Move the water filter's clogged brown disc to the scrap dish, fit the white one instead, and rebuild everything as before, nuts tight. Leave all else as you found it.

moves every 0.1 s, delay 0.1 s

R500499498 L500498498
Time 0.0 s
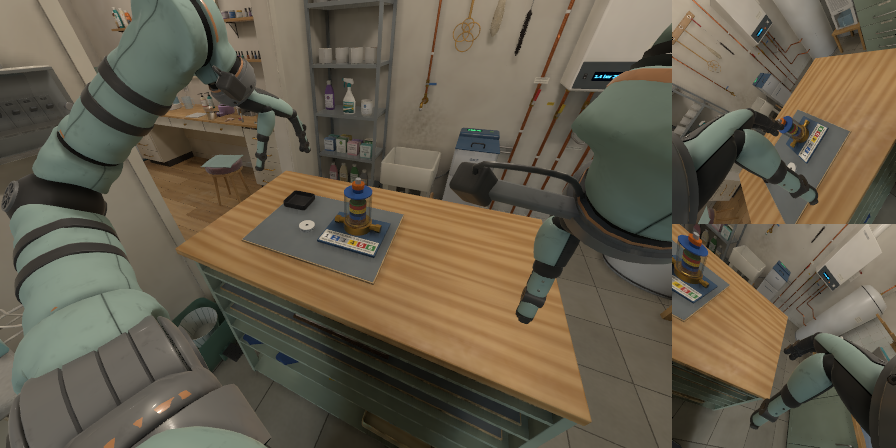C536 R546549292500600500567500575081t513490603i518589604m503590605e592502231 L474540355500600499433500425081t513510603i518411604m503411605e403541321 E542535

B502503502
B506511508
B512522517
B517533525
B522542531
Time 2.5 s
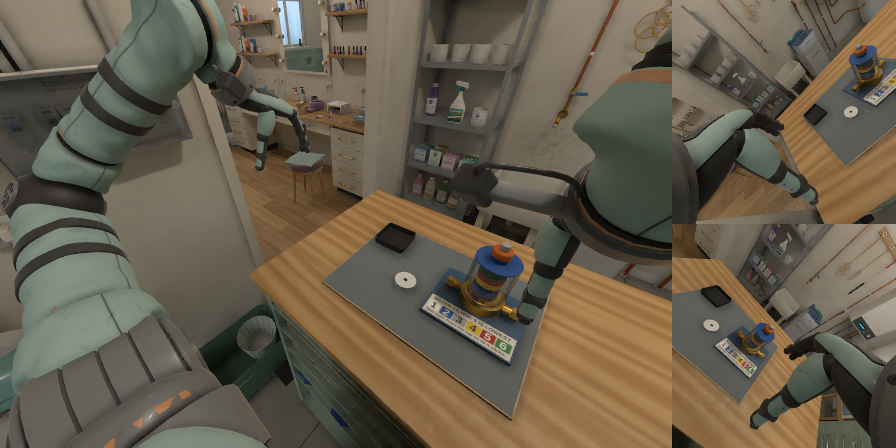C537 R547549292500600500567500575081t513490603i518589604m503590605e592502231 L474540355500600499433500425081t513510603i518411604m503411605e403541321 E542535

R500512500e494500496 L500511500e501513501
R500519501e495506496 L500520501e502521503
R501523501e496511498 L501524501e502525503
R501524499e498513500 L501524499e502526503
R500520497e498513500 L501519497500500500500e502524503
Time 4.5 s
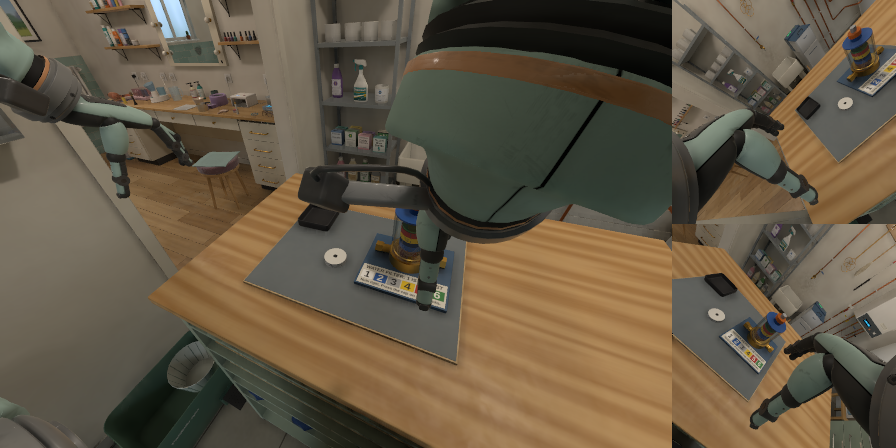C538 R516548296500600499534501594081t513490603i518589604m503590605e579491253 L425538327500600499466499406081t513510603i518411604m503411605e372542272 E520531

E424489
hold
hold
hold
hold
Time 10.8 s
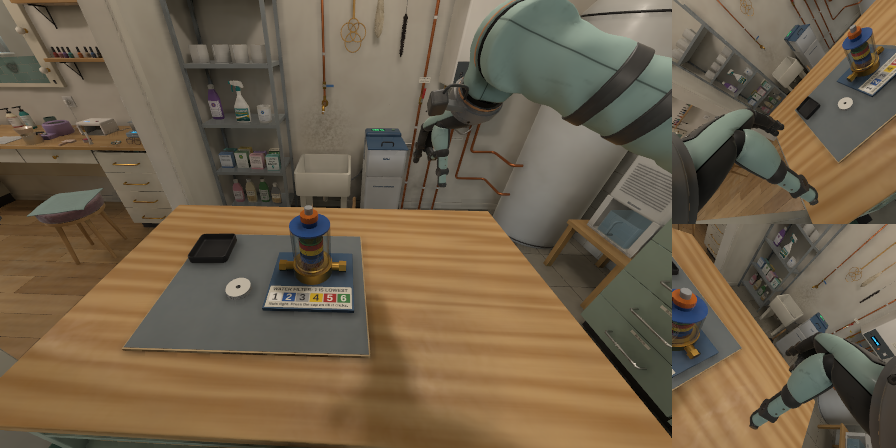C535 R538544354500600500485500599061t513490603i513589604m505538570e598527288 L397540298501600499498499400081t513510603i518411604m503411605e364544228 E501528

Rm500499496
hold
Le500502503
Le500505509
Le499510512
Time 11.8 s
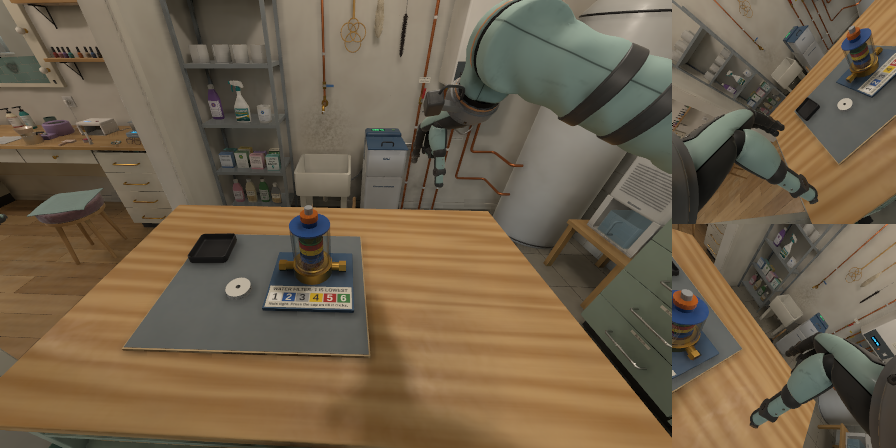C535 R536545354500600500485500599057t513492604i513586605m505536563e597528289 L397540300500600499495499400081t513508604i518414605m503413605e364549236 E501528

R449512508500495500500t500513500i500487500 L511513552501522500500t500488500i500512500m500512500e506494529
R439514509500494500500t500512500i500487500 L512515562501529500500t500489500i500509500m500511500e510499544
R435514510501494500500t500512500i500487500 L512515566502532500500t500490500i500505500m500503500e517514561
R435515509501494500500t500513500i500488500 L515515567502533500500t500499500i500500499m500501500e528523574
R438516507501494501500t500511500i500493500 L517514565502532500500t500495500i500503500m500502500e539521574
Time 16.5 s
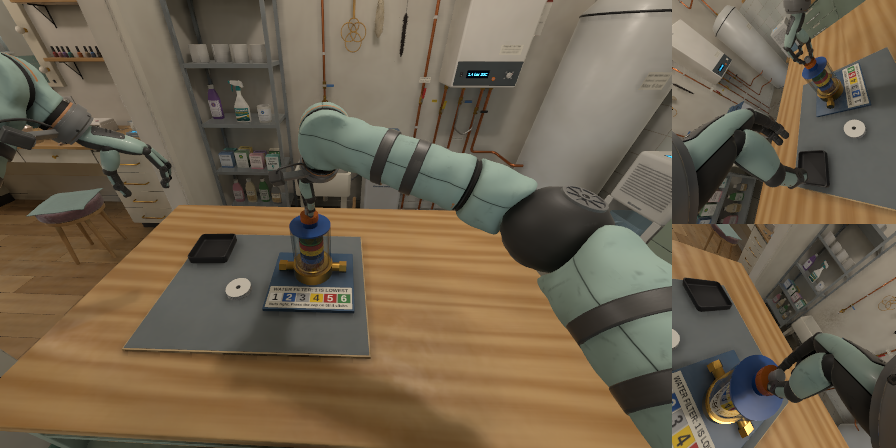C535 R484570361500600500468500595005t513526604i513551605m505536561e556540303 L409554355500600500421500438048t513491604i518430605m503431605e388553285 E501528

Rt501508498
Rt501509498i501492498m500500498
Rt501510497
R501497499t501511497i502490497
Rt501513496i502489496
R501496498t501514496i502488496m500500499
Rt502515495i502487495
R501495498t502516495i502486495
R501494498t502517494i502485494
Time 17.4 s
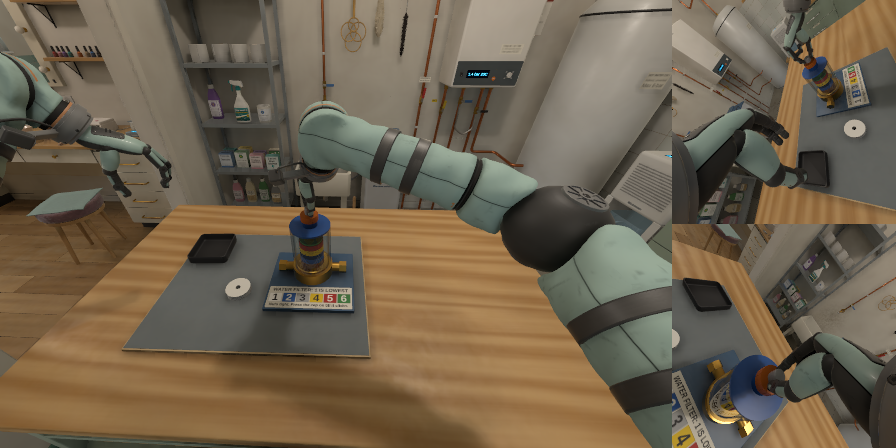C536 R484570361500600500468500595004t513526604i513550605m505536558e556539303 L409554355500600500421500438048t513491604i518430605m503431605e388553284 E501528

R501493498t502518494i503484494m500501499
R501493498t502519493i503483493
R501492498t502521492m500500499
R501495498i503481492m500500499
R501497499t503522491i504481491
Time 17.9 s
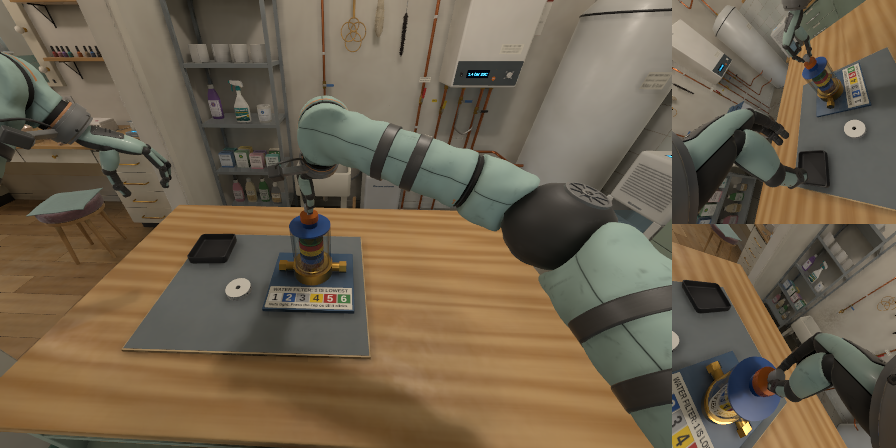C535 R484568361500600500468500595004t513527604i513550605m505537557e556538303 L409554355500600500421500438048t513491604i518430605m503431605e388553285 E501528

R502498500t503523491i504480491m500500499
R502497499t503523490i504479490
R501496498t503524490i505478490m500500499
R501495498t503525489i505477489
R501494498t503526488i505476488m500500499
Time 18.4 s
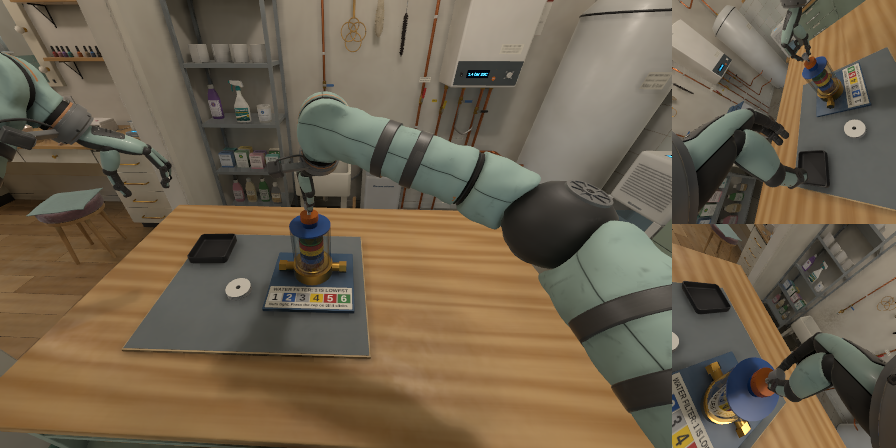C536 R484567361500600500468500595004t513527604i513550605m505537556e556538302 L409554355500600500421500438048t513491604i518430605m503431605e388553285 E501528

R501493498
R502494499t503528487i505474487
Ri506473486m500500499
Rt504529486i506472485
Rt505530485i506472484
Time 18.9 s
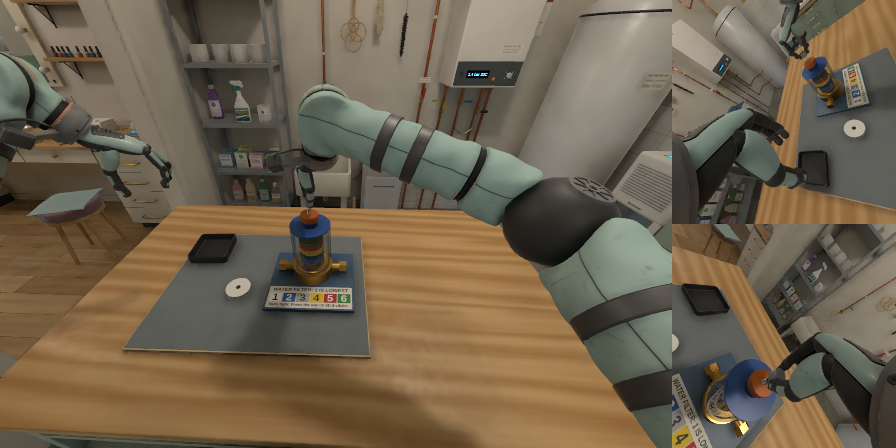C535 R484565361500600500468500595003t513528604i513550605m505537555e555537302 L409554355500600500421500438048t513491604i518430605m503431605e388553285 E501528

Rt504531484i506471484
R504494497t504527487i505474487m500501499 L508499499500502500500
R509486496t503523490i504478489 L521500500500505500500
R521489494t502520492i503481491 L536501501500509500500
R538505490t502518494i502482493m500500499 L549502502500513500500
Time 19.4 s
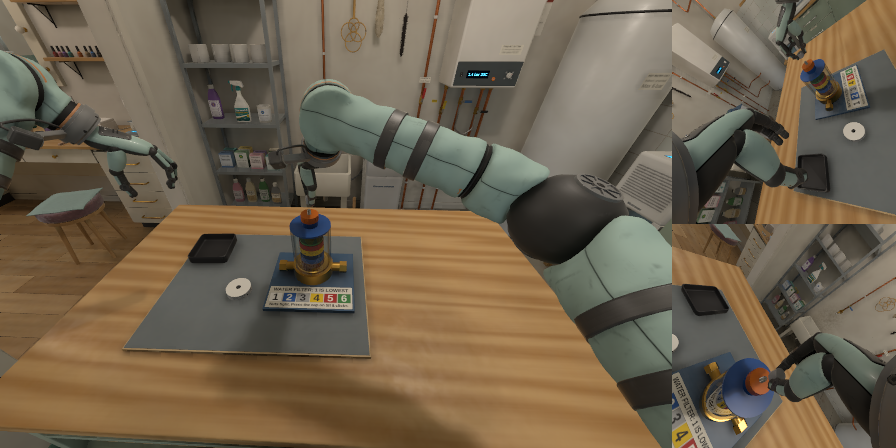C535 R486562361500600500468500595004t513528604i514551605m505538553e557535302 L413555356500600500419500441048t513491604i518430605m503431605e390553286 E501528

R549521487t503516494i499484493 L558502502500517500500
R551531487t506514495i497485494 L562501503501521500500
R547538487t506515495i503486495 L562502503501522500500e540501525
R542543487t503514495i502487495 L560503502500523500500e545499524
R537546489 L559504502500523499500e548495521
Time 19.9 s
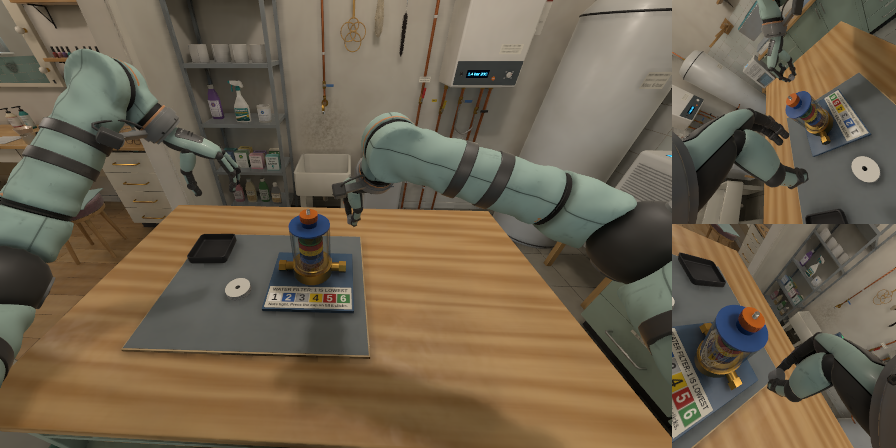C536 R509575355500600501468499595004t514527604i514551605m505538552e582543299 L443556358499600500404500472048t513491604i518430605m503431605e404554297 E501528

R532550491t501513496 L560504503500522499500e552492517
R526552492 L559506502500520500500
R519552494 L555508501501517500500
R511543496i502488496 L543509501501513500500
R504531497t500513496 L527510500500508500500
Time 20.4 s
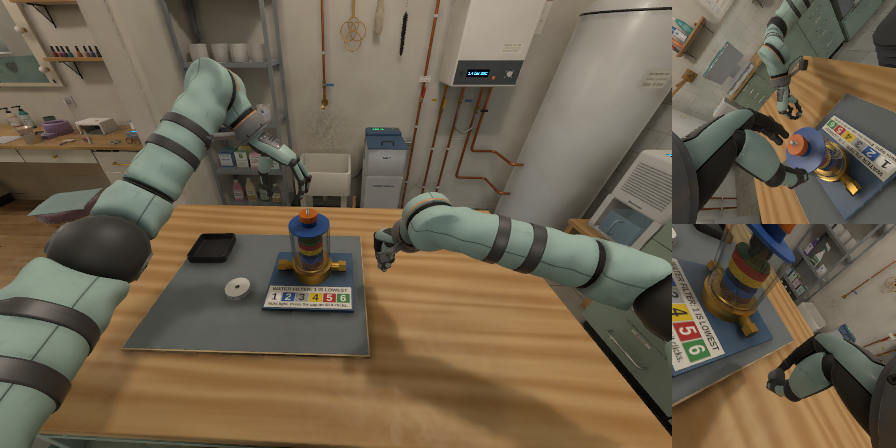C536 R525603351500600500468500595005t515527604i513551605m505538552e597560292 L475560360500600500401500511048t513491604i518430605m503431605e431550305 E501528

R500518498 L513508499500505500500
R498508499 L505504498
R498502499 L501501498
L499499498501500499500
hold
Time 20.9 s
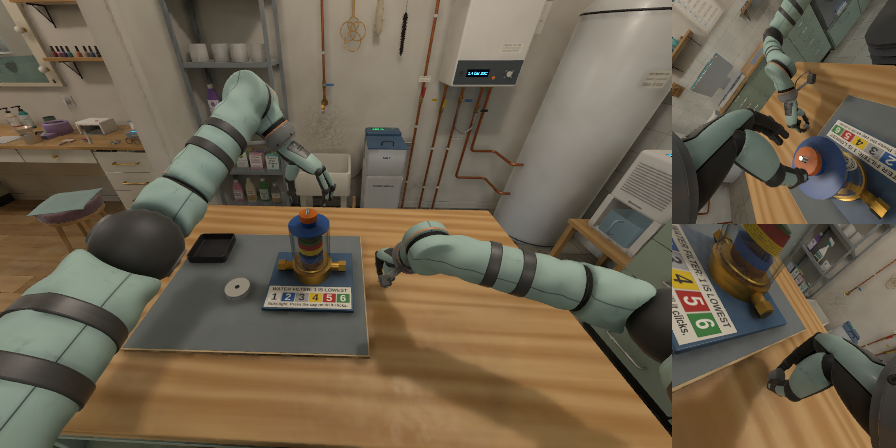C536 R526613351500600500468500595005t514527604i513551605m505538552e598566290 L484565361500600500402500520048t513491604i518430605m503431605e440548306 E501528

hold
R500498499
hold
hold
R499498499 L497499497
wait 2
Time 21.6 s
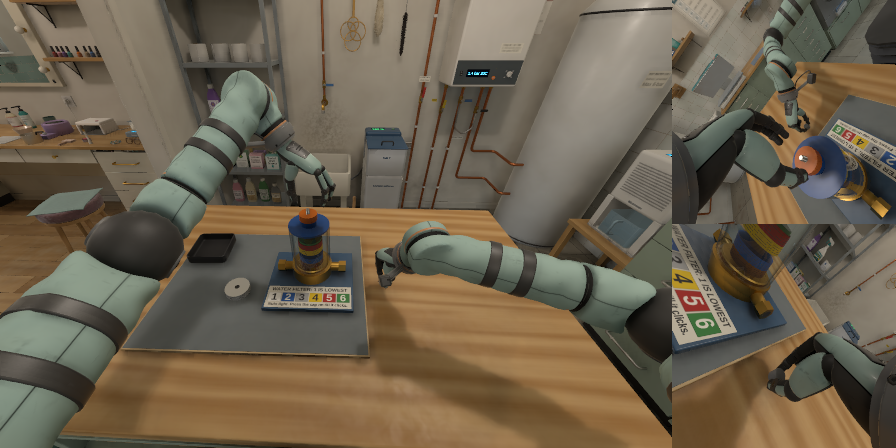C536 R526613351500600500468500595005t514527604i513551605m505538552e598566290 L483565361500600500402500520048t513491604i518430605m503431605e439549306 E501528

hold
R499508499 L498506499500510500500
R499516499 L496514499500519500500
R500512499 L497518498500515500500
L499518497500507501500
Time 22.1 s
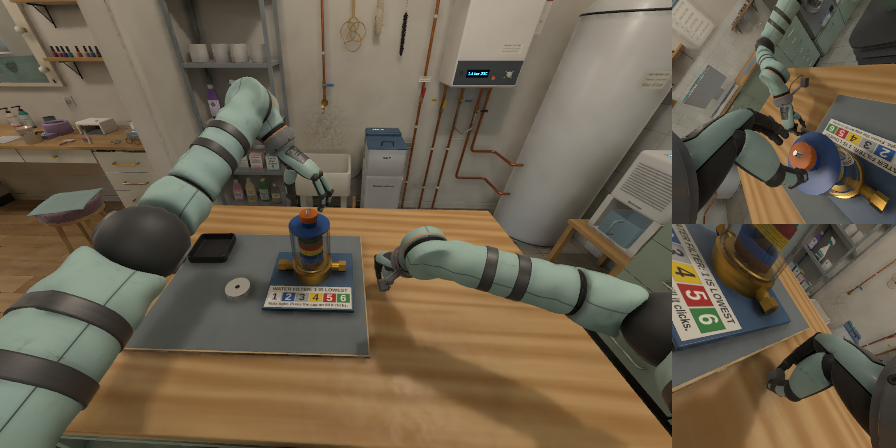C536 R526617351500600500468500595005t514527604i513551605m505538552e597568290 L482568362501600500406501534048t513491604i518430605m503431605e443546306 E501528

L498511496
L498503496500501500500
L499499497
hold
hold
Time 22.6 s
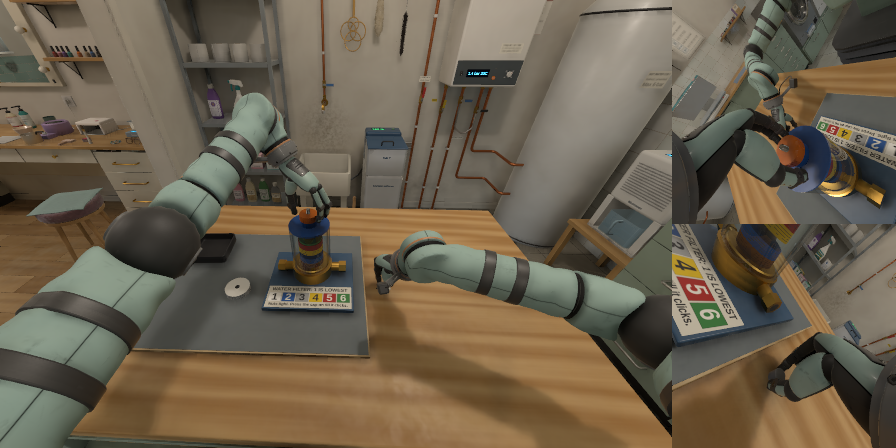C536 R526618351500600500468500595005t514527604i513551605m505538552e597569290 L482573361500600500409500541048t513491604i518430605m503431605e445547306 E501528

hold
hold
L499499496
hold
hold
L499498496
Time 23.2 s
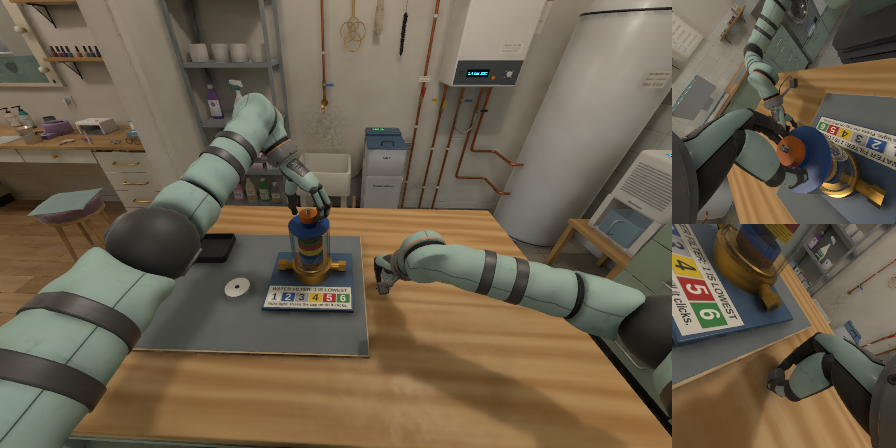C536 R526618351500600500468500595005t514527604i513551605m505538552e597569290 L482574361500600500409500541048t513491604i518430605m503431605e445548306 E501528

Rt500512496
hold
L500499497
L502499497
L503498497
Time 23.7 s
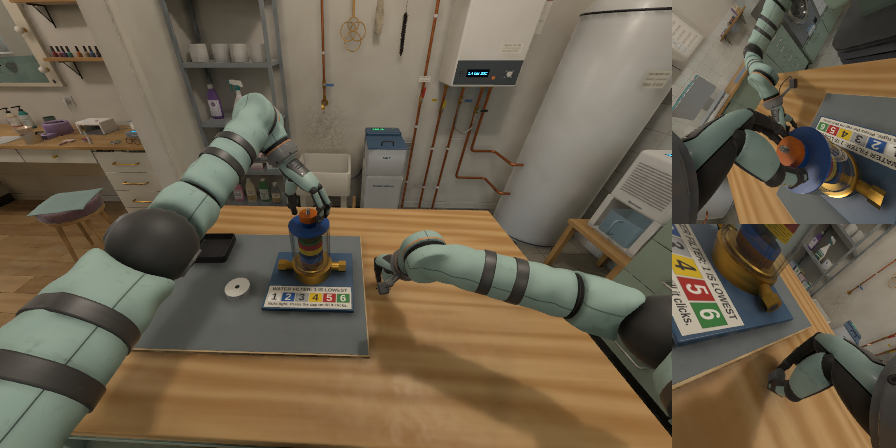C536 R526618351500600500468500595005t513527604i513551605m505538552e597569290 L482573361500600500409500541048t513491604i518430605m503431605e445548306 E501528

hold
hold
hold
Rt500506498i501493498 Lt500493500i500506500m500506500
Rt500501500i500500501 L499499496t500488500i500511500m500511500
Rt500499500i500501500 Lt500488500i500512500m500512500
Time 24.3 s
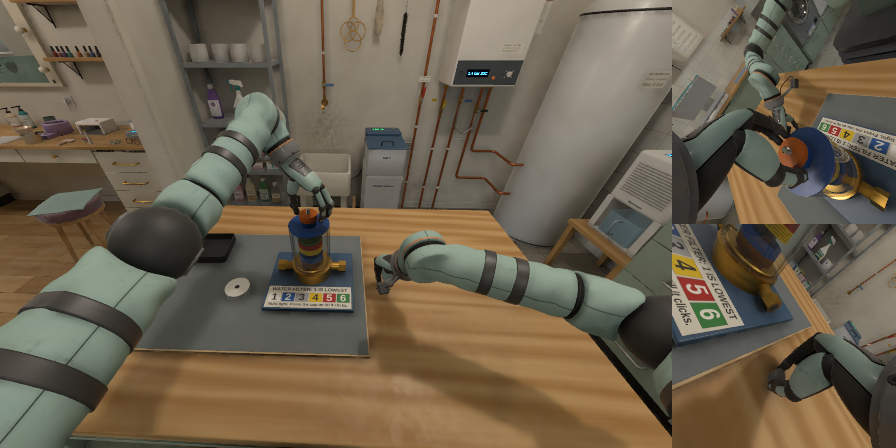C536 R526618351500600500468500595005t513527604i513551605m505538552e597569290 L483573361500600500409500541046t513490604i518431605m503432605e446547306 E501528

Rt500499500i500502500 Lt500495500i500503500m500501500
Rt500499500i500503500 Lt502480495i500509498m500503498
Rt500498500i500504500 L499499497t504463485i499521493m500509496
Rt500494500i499508500m500499504 Lt506456476i499528488m500514494
Rt500493500i499508500m500500505 Lt506458478
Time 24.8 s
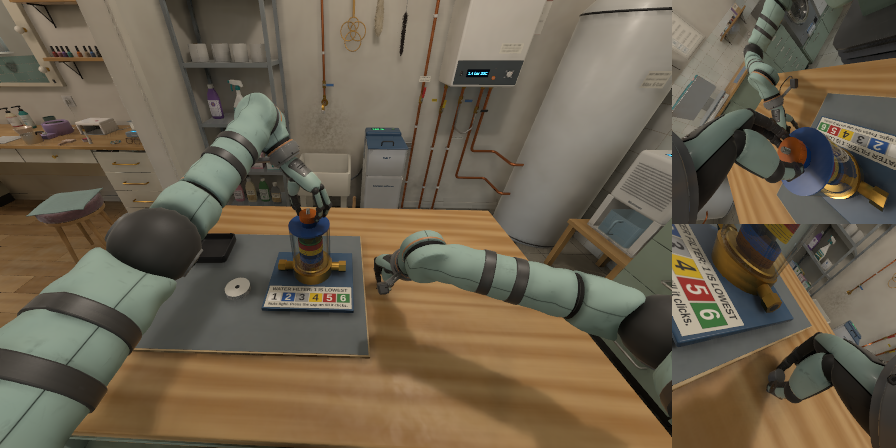C536 R526618351500600500468500595009t513524604i513553605m505538552e597569290 L483573361500600500409500541029t513481604i518439605m503440605e445548306 E501528

Rt500493500i499508500m500500505 Lt506456475i499532486m501517494
Rt500495500m500500505
R501494499i500504500m500500504 L501498496501491500500t506456475
R501485499t500502500i501500500m500499504 L500498496501475500500t506457476m502515494
R500478498500499500500t501516496i502485497m500499501 L500498496500464499500t505459479i498527489m502512495
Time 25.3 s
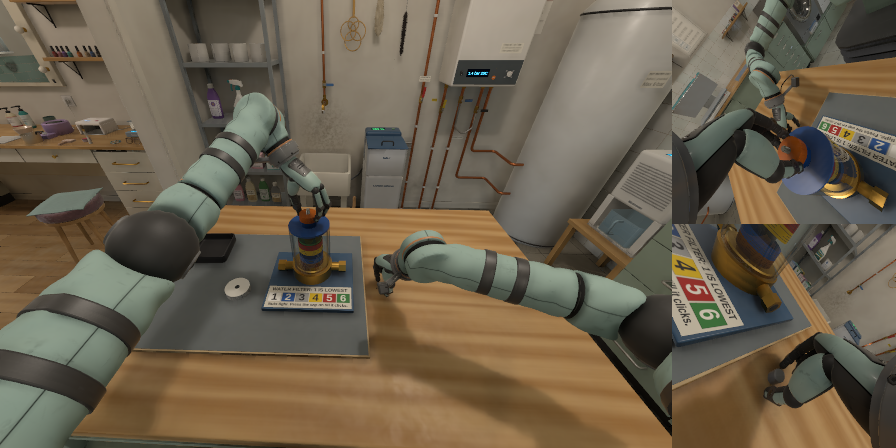C536 R526617351500600500468500595021t513517604i512563605m505537560e597568290 L483573361500600500406500535027t512481604i519440605m502443604e442551306 E501528

R506469499500497500500t503532489i504469490m500500498 L500498497500456499500t507465485i497523492m501510497
R516457500500495500500t500499500i500501500m500500501 L501498497500448500500t508472490i498518495m501508498
R524449500500494500500t499487503i497512503 L501498498500444500500t507476492i501516496m501508498e474518492
R528447500500492500500i497514504 L501498498500444499500t507475492i500516495
R530446501500491500500i498505501 L501498497500443499500t507475492i499517495
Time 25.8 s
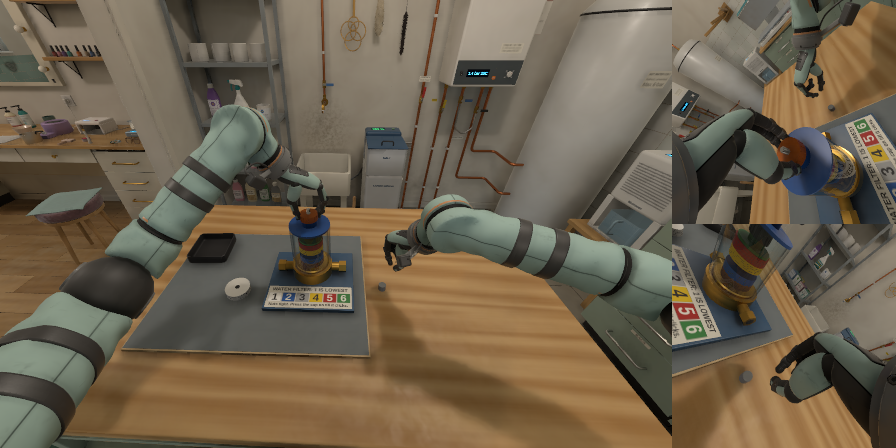C536 R532598351500600500462500592006t513527603i515554604m505536562e603557288 L483573361499600500413499451028t510481604i518440605m503441605e423566302 E501528

R530446501500491500500 L502498497500443500500t508472490i499519494m501509497e501489502
R528447500500492500500 L502498498500443500500t509466486i499523492m501512496
R526450500500493500500 L502498498500443500500t509464484i499525490
R520458500500495500500 L502498498500443500500t509463483i498526490m501513495
R513469500500497500500 L503498498500443501500t510464484
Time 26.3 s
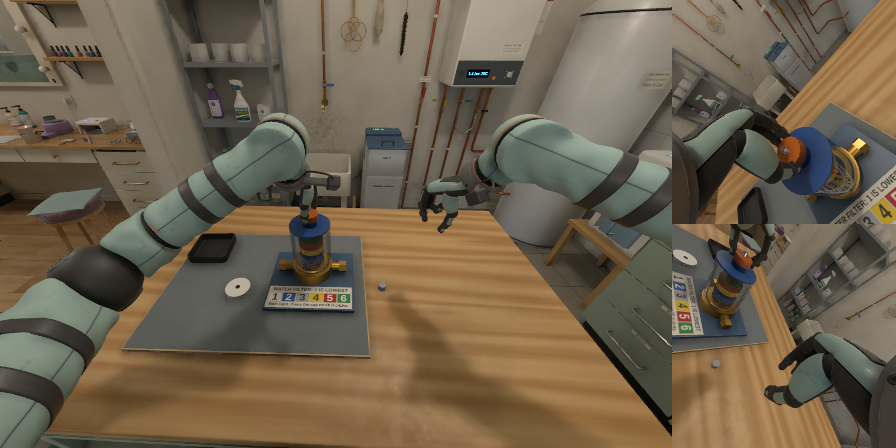C536 R547570352500600500447500585016t512519604i513559605m505537562e611544281 L483574361501600499503499400027t510480604i520440605m503441605e424559304 E501528

R507481500500498500500 L504499498500443502500e541444502
R503492499 L503500498499443502500i495525490e549431494
L501499499500448501500e555443488
L500499499500455500500t512464483i496527489e557467487
L499501499500460500500t510461481i499530488m500515495
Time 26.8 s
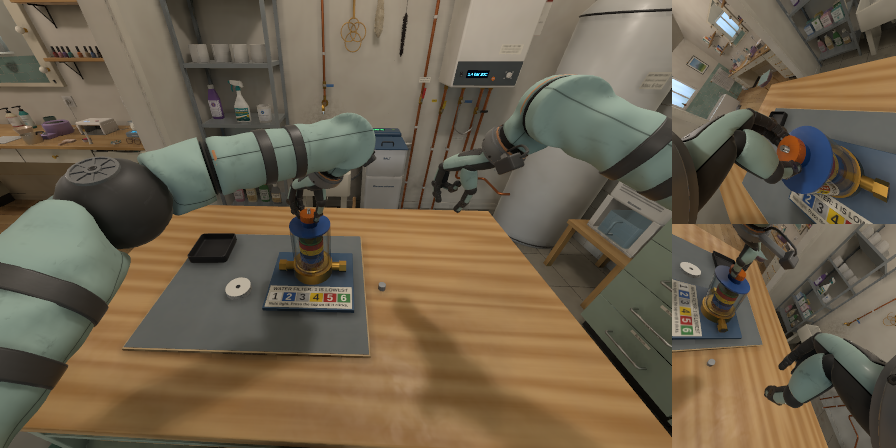C535 R551561353500600500444500583017t512519604i513559605m505537562e610540281 L483574361499600499589500453027t511479604i518439605m504441605e446530303 E501528

L499498500501471500500t508459478i501532487
L500497501501487500500t504458477
Lt502460479m502512495
Lt501462481i502531488m502512495
Lt501463482i502530488m502511495
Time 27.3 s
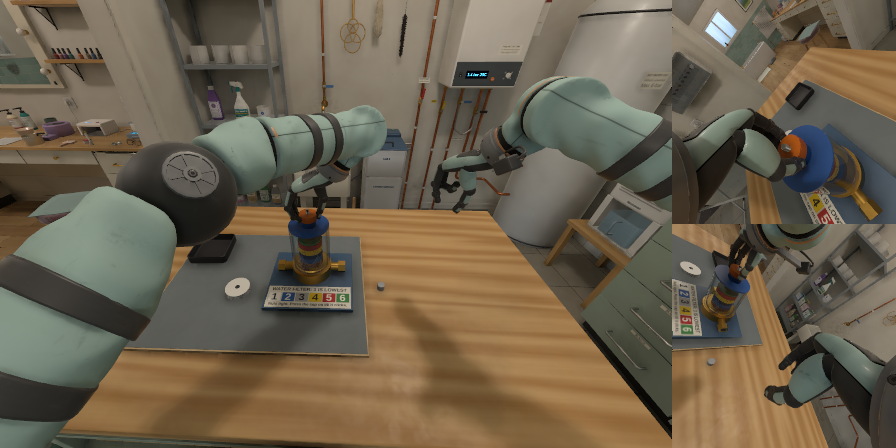C535 R551561353500600500444499583017t512519604i513559605m505536562e610540282 L483574361500600499600500494026t518479604i515438605m502443605e464526299 E501528

Lt501464483i502529489
R499499500
R498500501 Lt501465484i503528490m502511496
Lt501464483i505529489m503512495
R499499500 Lt501463482i502530488
